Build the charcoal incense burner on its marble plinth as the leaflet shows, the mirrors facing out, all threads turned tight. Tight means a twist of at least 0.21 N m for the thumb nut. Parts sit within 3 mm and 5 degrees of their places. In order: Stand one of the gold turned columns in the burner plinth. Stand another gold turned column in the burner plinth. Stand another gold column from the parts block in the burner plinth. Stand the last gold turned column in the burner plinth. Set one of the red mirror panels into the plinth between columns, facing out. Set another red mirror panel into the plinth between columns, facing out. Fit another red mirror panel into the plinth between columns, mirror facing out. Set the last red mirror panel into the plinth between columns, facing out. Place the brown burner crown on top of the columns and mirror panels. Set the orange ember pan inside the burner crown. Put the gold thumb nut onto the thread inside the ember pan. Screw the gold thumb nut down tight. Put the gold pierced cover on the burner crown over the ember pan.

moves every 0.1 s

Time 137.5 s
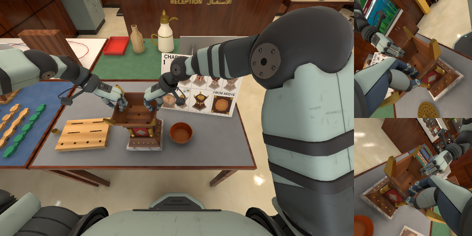C556 R479608333498600500400498501004t513532604i520548605m507549606r492536547e536523287 L443609333500600500400500500005t512469604i519452606m505451605r491464547e398533273 E500555

R503504499e503504504 L501504499
Re504503504 L501503499
hold
hold
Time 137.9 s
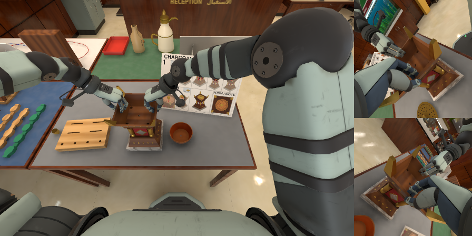C556 R479609333498600500400498501004t513532604i520548605m507549606r492536547e537524287 L443610333500600500400500500005t512469604i519452606m505451605r491464547e398534273 E500555

Rt502518492i499492497m497486492
R502499500
R502499500501500499500 L501499499501500502500
R503499500501499499500m502489495
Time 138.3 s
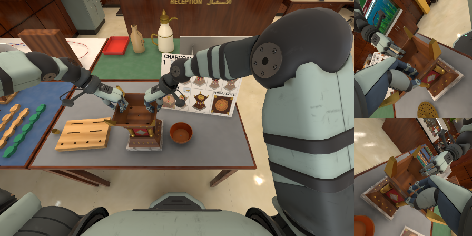C556 R479609333498600500400498500004t513531604i520548605m501549605r492536547e537524287 L443610333500600500400500500005t512469604i519452606m505451605r491464547e398534273 E500555

R503501501 L501501499
R503503501 L501503499
R502504500 L501505499
R502504499t500518493m500488495 L501505499
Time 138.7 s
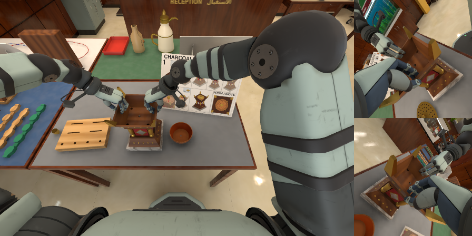C556 R479610334498600500400498500004t514532604i520548605m504549605r492536547e536525288 L443611333500600501400500500005t512469604i519452606m505451605r491464547e398534274 E500555

R502505499 L501505499
R502504499 L501504499
R503502499
L501501499
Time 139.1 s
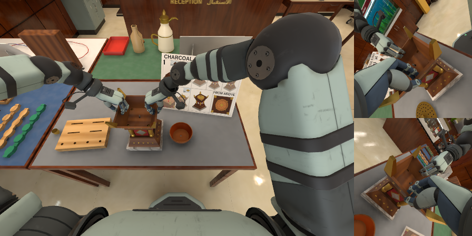C556 R479612333498600501400498499004t514531604i520548605m504549605r492536547e536525289 L443613333500600501400500500005t512469604i519452606m505451605r491464547e398535274 E500555

hold
hold
R501499499500500500500t499518492m501488494 L501499499500500500500
hold
hold
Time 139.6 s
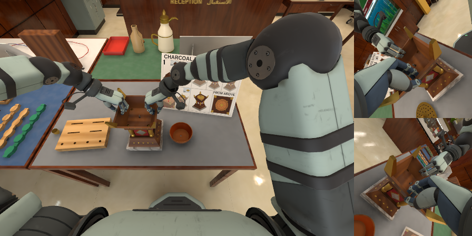C556 R479612333497600501400497499004t514531604i520548605m505549605r492536547e536525289 L443613333501600501400501500005t512469604i519452606m505451605r491464547e397535274 E500555

hold
R501499499500500500500 L501499499500500500500
hold
hold
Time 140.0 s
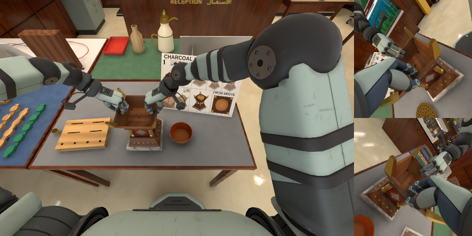C556 R479612333497600501400497499004t513531604i520548605m505548605r492536547e536525289 L443613333502600500400502500005t512469604i519452606m505451605r491464547e397536274 E500555

hold
Rm499489495 Lt501483493
Rt499509497i499497499m499495498 Lt500492497i500505498m500505498
Rt500499500i500501500m500499500 Lt501500500i500499500m500499500
Rm500501500 Lt500501500
Ri500501500 Li499499500
Rt500500499i500501500m500502500 Lm500499500
Rt500499500i500502500m500502500 Lt500501500i500499500m500498500
Rt500495500i500506500m500506500r500500501 Lt500505500i500494500m500495500r500500501
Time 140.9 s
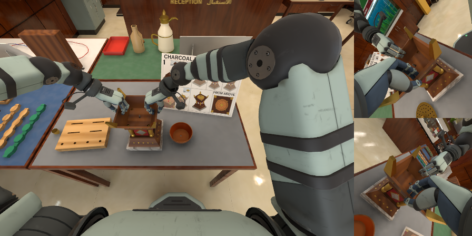C556 R479612334497600501400497499009t513528604i520550605m505551605r492536547e536525289 L443613333501600501400501500010t512471604i519449606m505449605r491464547e397535274 E500555

Rt500490500i500508500m500508500r500499504 Lt500511500i500489499m500491500r500501504
Rt499492500i500507500m500507500r500498506 Lt500509500i500491499m500493500
Rr500498506 Lt500505500i501496500m500496500r500501504
Rr500499505 Lr501501504
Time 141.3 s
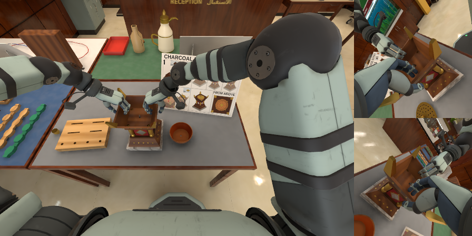C556 R479612334497600501400497499025t513520604i520558605m506558605r492534553e536525289 L443613333501600501400501500027t512480604i519440605m505441605r491465551e397535274 E500555

Li501501500r501501504
R502493499500500499500 L501492499500500502500
R504482499500501499500r500500501 L502482499501500503500r500501502
R512466498500503499500 L507467499501498503500
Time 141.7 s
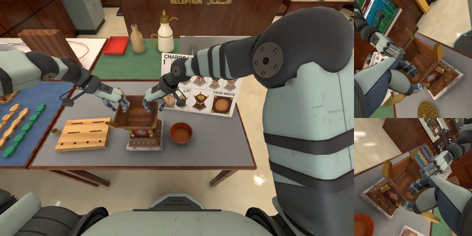C556 R479609334498600501400498500026t513520604i520558605m506558605r492534555e537524287 L443610333499600501400499500026t512480604i520442605m505441605r492466555e398533273 E500555

R524452496500506500500 L516453500500495503500
R538451493500510500500 L533462502499491504500
R552462491500512500500 L553489505499487507500t500501500i500499500m500499500
R562475491499513499500 L564510508499483508500
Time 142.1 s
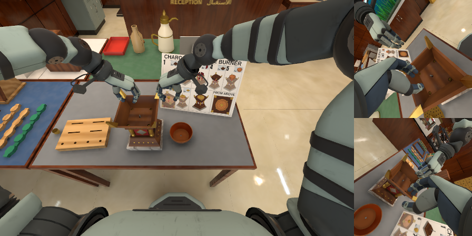C555 R497589332499600501401499515026t513520604i520558605m506558605r492534555e547511276 L459598336490600499402490485027t512480604i520441605m505441605r492467555e405526274 E500555

R566483491499514499500 L567517509498481509500
R567487490499514499500 L566518508497480509500e550498533
R567488489499514499500 L566518507497479509500e557502533
R566491489499514499500 L566518507497479508500
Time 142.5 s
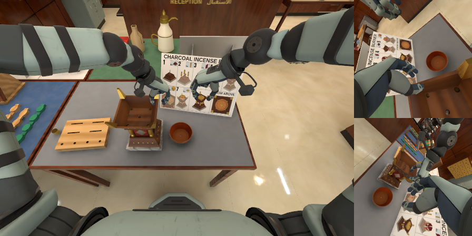C556 R525583327500600500407500536026t513520604i520558605m506558605r492534555e559504262 L485605339478597490413476458028t512481604i520441605m505440605r492467555e426524287 E500555

R566495489500513499500 L565518508496479508500
R558510490500511499500 L563522508495480507500
R544529492499509499500 L560527507495482506500
R526535496499506499500 L545539506496486504500
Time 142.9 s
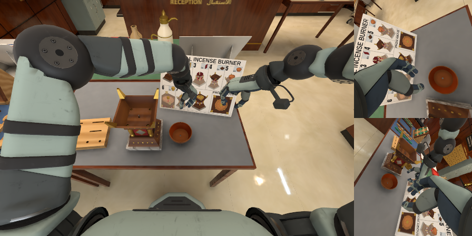C556 R547591324500600500413500550026t513520604i520558605m506558605r492534555e568503257 L511615343473593476431463438028t512481604i520441605m505440605r492467555e455531296 E500555

R510527499 L524553503498491503500
R500515499 L507560501499496501500
L500558499
R498500498 L499546499
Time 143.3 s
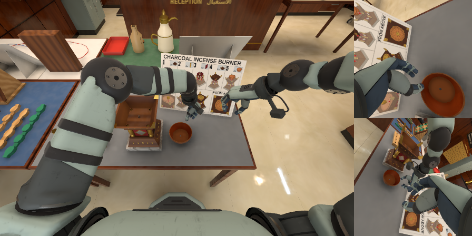C556 R548596324501600499414501551026t513520604i520558605m506558605r492534555e569505260 L515637343472592472435460435028t512481604i520441605m505440605r492467555e466546301 E500555

L500531498501500500500
L500516499
hold
hold
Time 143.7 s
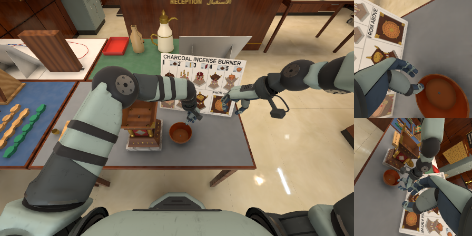C556 R548597324501600500414501551026t513520604i520558605m506558605r492534555e569505260 L515646343472592472435461435028t512481604i520441605m505440605r492467555e468552303 E500555

L498499499
hold
L498500499
L496504499501500499500
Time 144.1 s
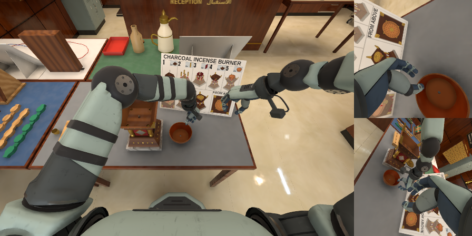C556 R548596324501600500414501551026t513520604i520558605m506558605r492534555e569505261 L515646343472592473435461435028t512481604i520441605m505440605r492467555e468552303 E500555

L494509498t500498500i500502500m500502500
L495515498501500499500t501496500e494513505
L497517499t501491498i499504499m500504498r500499498
L499514500500500499500t501500500i499500500m500501500r500499500
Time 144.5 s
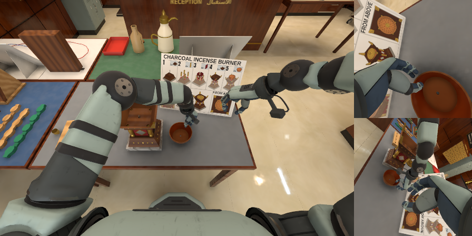C556 R548597324501600500414501551026t513520604i520558605m506558605r492534555e569505261 L514653343473593473435462434020t513476604i520443605m505443604r492466554e466556305 E500555

L500509499t500495499i500503500m500503499
Lt499503501i501500501m500500501r500500501
L499501499t500498500i500501500m500501500
Lt500503501m500499501
Lt500499500i500504500m500503500
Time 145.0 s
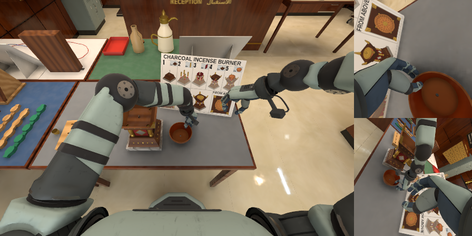C556 R548597324501600500414501551026t513520604i520558605m506558605r492534555e569505261 L514655343474593473435463434019t513476604i520444605m505444605r492466555e466558305 E500555

Lt500497500m500504500
Lt500496500i500504500m500505500
Lt500496500i500505500m500504500
Lt500497500i500505500m500504500
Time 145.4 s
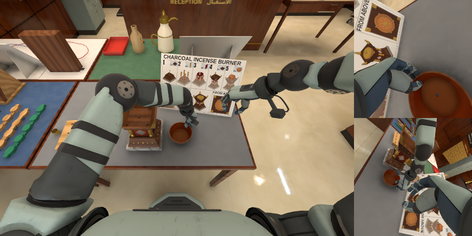C556 R548597324501600500414501551026t513520604i520558605m506558605r492534555e569505261 L514655343474593473435463434012t513473604i520449605m505448605r492466555e466558305 E500555

Lt500497500i500505500m500505500
Lt500496500i500506500m500505500
Li500505500m500505500
Lt500496500i500505500m500503500
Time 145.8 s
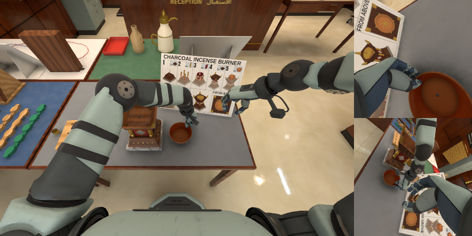C556 R548597324501600500414501551026t513520604i520558605m506558605r492534555e569505261 L514655343474593473435463434003t513469604i520454606m505454605r492466555e466558305 E500555

Lt500496500i500500499m500499500
Lt500499500i499502499m500501499
Lt501492497i498506498m500505498r500500499
Lt501485493i497510496m499509496r500500497
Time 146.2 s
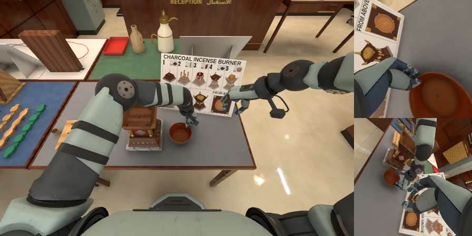C556 R548597324501600500414501551026t513520604i520558605m506558605r492534555e569505261 L514655343474593473435463434001t513468605i520455606m505454605r492466555e466558305 E500555

Lt502481491i497513495m499510495
hold
L499491499t502481492r500500498
L499481499r500500498
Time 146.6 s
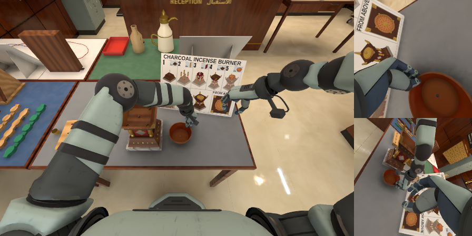C556 R548597324501600500414501551026t513520604i520558605m506558605r492534555e569505260 L514655343474593473435463434000t513467604i520457606m504456605r492466552e466557305 E500555

L499465499r500500498
R499499498 L499448499r500500498
L499436499
L499434498r500499498
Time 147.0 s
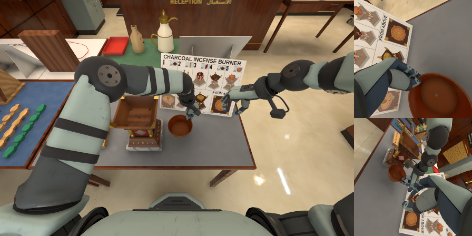C556 R548597324501600500414501551026t513520604i520558605m506558605r492534555e569505260 L514635343474593474434463434000t513467604i520457606m504456605r492466550e463544301 E500555

L499434498
L499435499
L495436499r500499498
L488437498500500500500
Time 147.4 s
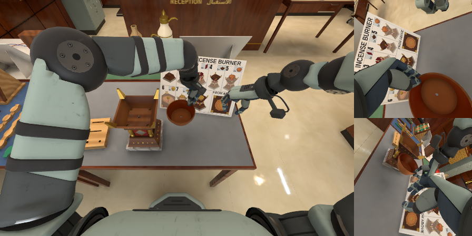C556 R548597324501600500414501551026t513520604i520558605m506558605r492534555e569505260 L513607343474593474434463434000t513467604i520457606m504456605r492465548e461529294 E500555

L471448498501500500500
L452465499501500499500e461482489
L439479499501500499500
L435485499501500499500
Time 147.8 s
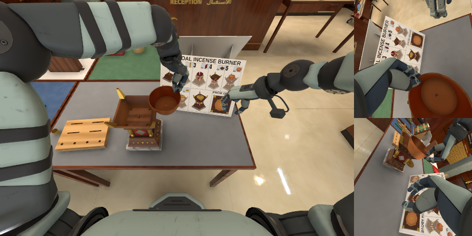C556 R548596324501600500414501551026t513520604i520558605m506558605r492534555e569505261 L496591343476594476434466433000t513467604i520457606m504456605r492464547e446520287 E500555

L436491499502500499500
L439500498502500499500
L455517498
L476537499500500500500
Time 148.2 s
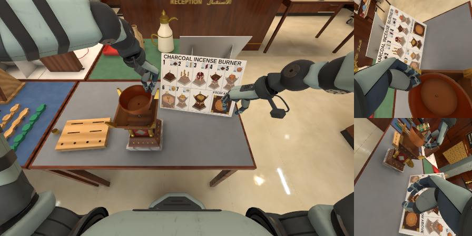C556 R549596324501600500414501551026t513520604i520558605m506558605r492534555e570505261 L472592343478595478433469432000t513467604i520458605m504456604r492464547e427519282 E500555

L493541500
L499531499
L501515499
hold
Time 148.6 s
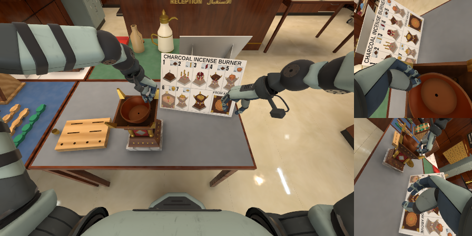C556 R549597324501600499414501551026t513520604i520558605m506558605r492534555e569505260 L470606343478595478433469432000t513467604i520457606m504456604r492464547e425524286 E500555

hold
hold
hold
hold
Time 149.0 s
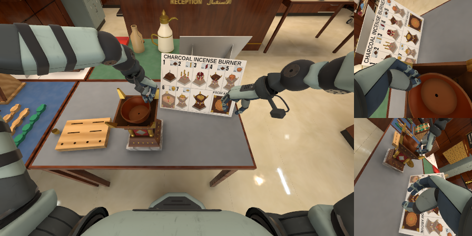C556 R549596324501600500414501551026t513520604i520558605m506558605r492534555e569505261 L470606343478595478433469432000t513467604i520457605m504456604r492464547e425524286 E500555

hold
L501499498
hold
hold
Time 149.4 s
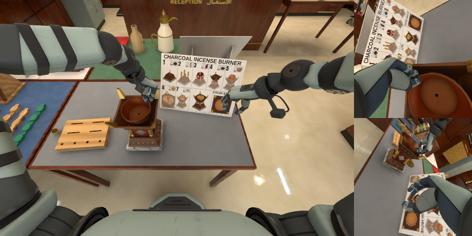C556 R549596324501600500414501551026t513520604i520558605m506558605r492534555e569505260 L470606343478595478433469432000t513467604i520457606m504456604r492464547e425524286 E500555

hold
L499499499
L498500499
L497500499
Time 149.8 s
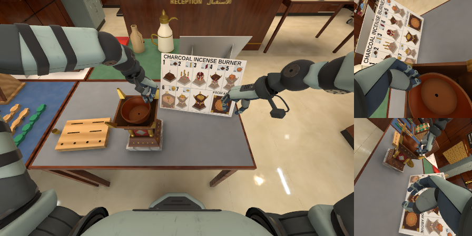C556 R549596324501600500414501551026t513520604i520558605m506558605r492534555e569505260 L470606343478595478433469432000t513467604i520457605m504456604r492464547e425524286 E500555

L496500498
hold
hold
hold
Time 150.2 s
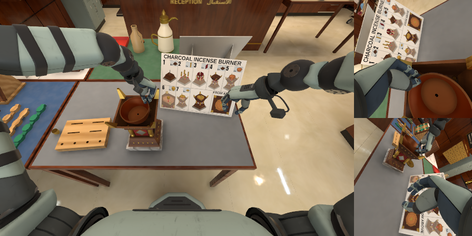C556 R549596324501600500414501551026t513520604i520558605m506558605r492534555e570505260 L469607343478595478433469432000t513467604i520457605m504456604r492464547e424524286 E500555

hold
L500500499
hold
L500502498
L500503498t502480491i497511495m500507497
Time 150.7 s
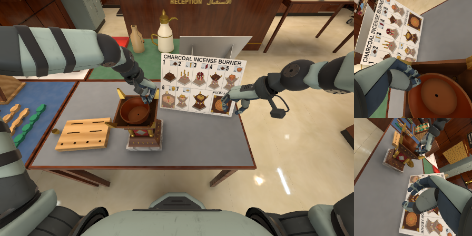C556 R549596324501600500414501551026t513520604i520558605m506558605r492534555e569505260 L469608343478595478433469432000t513467604i520457605m504456604r492464547e424524286 E500555

L500504499
L500503499e499506505
L500503499e499506505
L499504499e500504504
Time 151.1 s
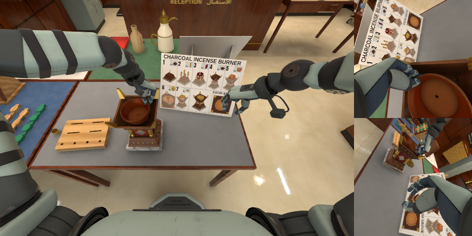C556 R549596324501600500414501551026t513520604i520558605m506558605r492534555e569505260 L469609343478595478433469432000t512466604i520458605m504456605r492464547e423526287 E500555

L499505498e502503503
L498506497
L497505497502501498500t502482492m501509496
L499498499500500500500
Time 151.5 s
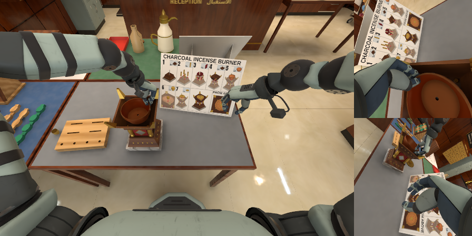C556 R548596324501600500414501551026t513520604i520558605m506558605r492534555e569505260 L469610343480596480432471432000t512465603i520457605m506455606r492464547e422526287 E500555

L499497499498500502500
hold
R500500499 L500499499500500500500
L500498499
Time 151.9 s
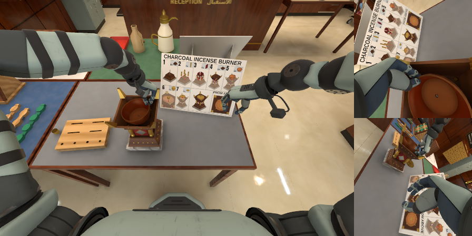C556 R549596324501600500414501551026t513520604i520558605m506558605r492534555e569505260 L470610343478595478433469433000t512467604i520458605m508455606r492464547e424526288 E500555

hold
hold
L500501499t503481491
L500503499500500500500
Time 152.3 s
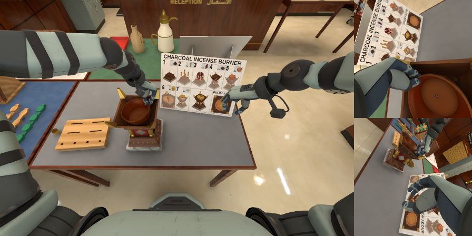C556 R549596324501600500414501551026t513520604i520558605m506558605r492534555e569505260 L470610343478595478433469433000t512467604i520458605m508455606r492464547e424526288 E500555

L499502498503500496500
L498501497507500493500
L498500497508500492500
L499501498507500493500
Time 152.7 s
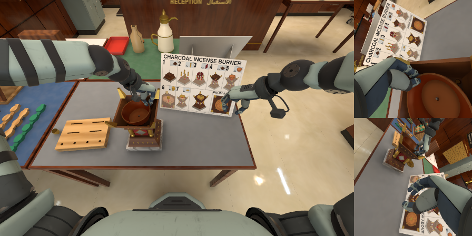C556 R549596324501600500414501551026t513520604i520558605m506558605r492534555e569505261 L470611343487598487431482430000t513466603i520458605m507456605r492464547e417528286 E500555

L499502499506500495500t503482492m497509494
L500503500504500496500
hold
hold
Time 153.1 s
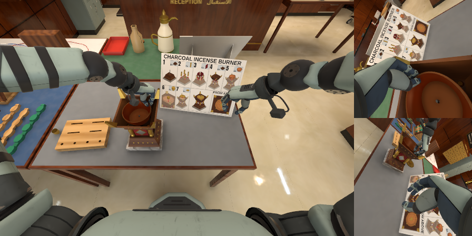C556 R549596324501600500414501551026t513520604i520558605m506558605r492534555e570505261 L470612343492599492430489429000t513466603i520458605m506456605r492464547e413530285 E500555

hold
L500500498501500500500t502487495i498507497m499506497
Lt501496499i499502499m500502499
Lt500501500i500499500m500499500
hold
